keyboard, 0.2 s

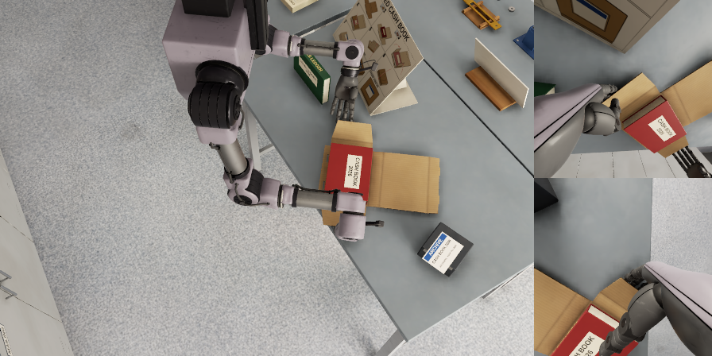R 214 1517 664, 16 49 86, -9 87 -48, 96, tips 16 -12 123, 26 106 124, 5 106 125, -16 107 122, -40 102 103. L 218 1481 1035, -18 18 -97, -3 -98 -18, 40, tips 26 -84 91, 30 -138 103, 5 -140 114, -19 -136 106, -44 -122 85. Base. Camera 1581, -4 88 47, 100 5 0

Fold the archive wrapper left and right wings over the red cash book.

R> d2 r9 w12 L> a1 r11 s6 k3 j1
